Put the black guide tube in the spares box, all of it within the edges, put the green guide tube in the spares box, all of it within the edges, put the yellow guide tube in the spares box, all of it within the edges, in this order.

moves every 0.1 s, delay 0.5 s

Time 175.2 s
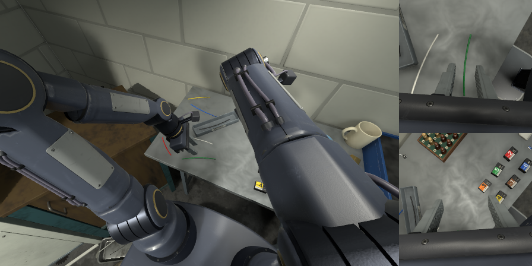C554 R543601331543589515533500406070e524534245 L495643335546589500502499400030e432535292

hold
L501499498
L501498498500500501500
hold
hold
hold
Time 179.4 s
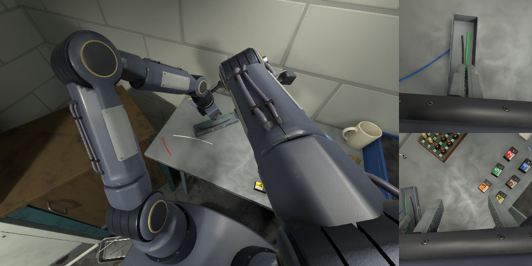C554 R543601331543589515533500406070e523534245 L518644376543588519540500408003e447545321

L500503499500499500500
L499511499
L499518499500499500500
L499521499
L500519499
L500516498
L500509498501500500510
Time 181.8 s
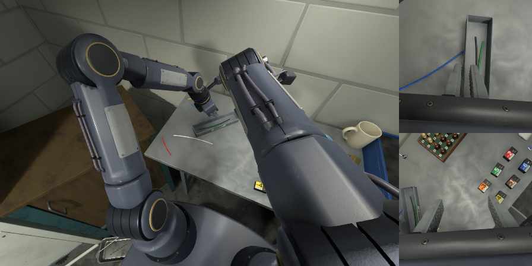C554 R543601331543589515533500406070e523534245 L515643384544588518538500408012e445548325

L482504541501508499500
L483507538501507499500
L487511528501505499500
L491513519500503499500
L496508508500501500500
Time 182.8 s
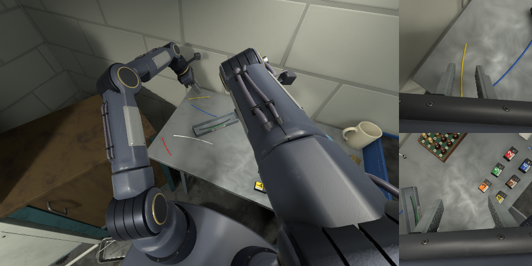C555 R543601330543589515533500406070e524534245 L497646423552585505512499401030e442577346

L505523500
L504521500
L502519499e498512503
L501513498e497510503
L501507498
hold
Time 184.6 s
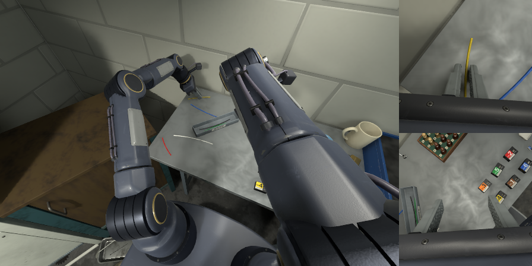C555 R543601330543589515533500406070e524534245 L498658424551586506513500401005e443584350

L503477493
L507468484501498500500
L511470472500496501500
L515474463500494501500
L517480458500493501500
L518486456500492500500
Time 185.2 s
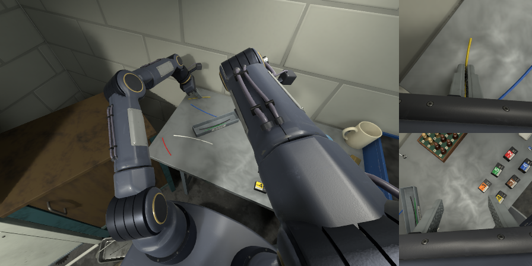C555 R543601330543589515533500406070e524534245 L498657424551586506513499401003e443583349

L519490454499491500500
L519494453499491501500
L519496454499491501500
L518499456500492501500e507478479
L516502460500494501500
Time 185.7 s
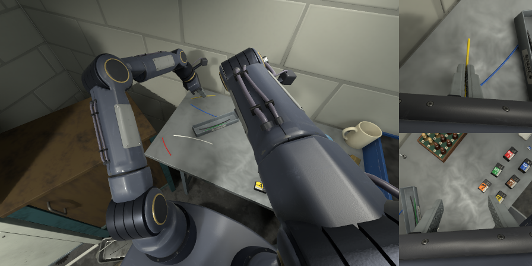C554 R543601330543589515533500406070e524534245 L504644410550586511520500402002e440565339

L513506467499496501500
L509508477499497500500
L505506487
L502502495
hold
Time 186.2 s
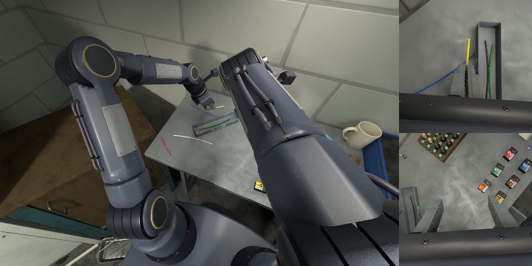C554 R543601331543589515533500406070e524534245 L514641387547587518536500407002e443549326

hold
L501506499501499501500
L500514499
L501519499500499500500
L500520499
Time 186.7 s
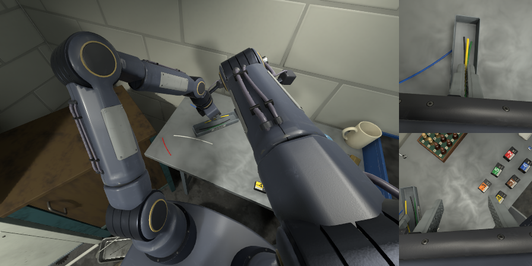C554 R543601331543589515533500406070e524534245 L518644377546587519540499408003e446546323

L500517499
L500512499500500500510
L500507499
hold
hold
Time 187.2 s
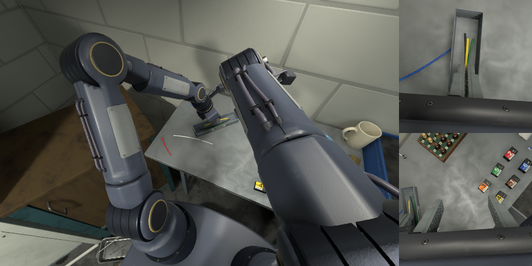C554 R543601331543589515533500406070e524534245 L518650377545587520542500409003e447547325

hold
hold
L501487499
L500475498
L499464496
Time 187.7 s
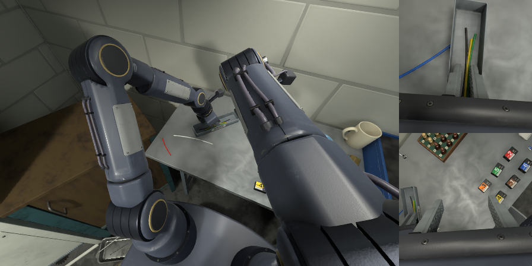C554 R543601331543589515533500406070e524534245 L518655377545587520542499409012e449550328

L497458494e488485476
L493455490
L487457485500500500540
L484463480500500500540
L482469478500500500540
L483478479500500500540
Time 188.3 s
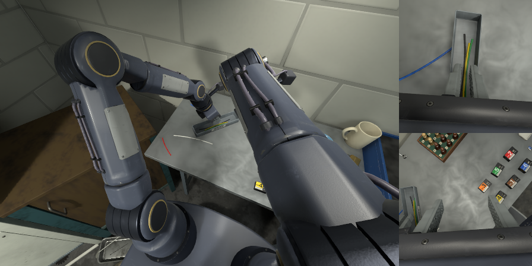C554 R543601331543589515533500406070e524534245 L518644376545587520542500409012e447546323

L487485482500501500540
L493492489500501500530
hold
hold
hold
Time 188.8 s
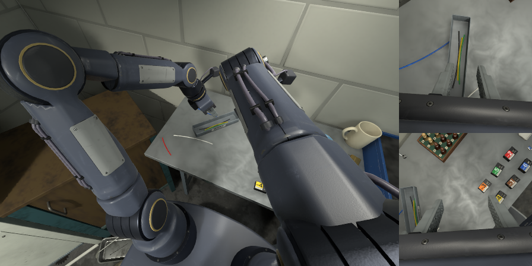C554 R543601331543589515533500406070e524534245 L510625368545587521542500409043e439537305

hold
hold
hold
hold
hold
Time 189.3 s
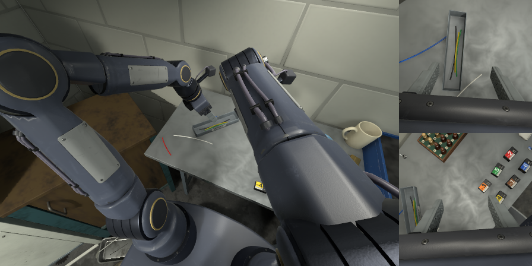C554 R543601331543589515533500406070e524534245 L507622364545587520541500409080e437535298

hold
hold
hold
hold
hold
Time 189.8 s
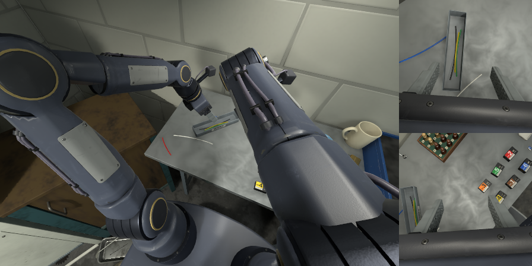C554 R543601331543589515533500406070e524534245 L507622364545587520541500409080e437535299

hold
hold
hold
hold
hold
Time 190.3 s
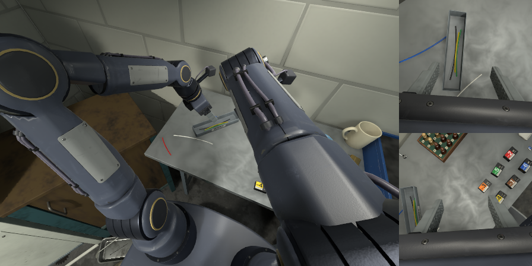C554 R543601331543589515533500406070e524534245 L507622364545587520541500409080e437535299

done
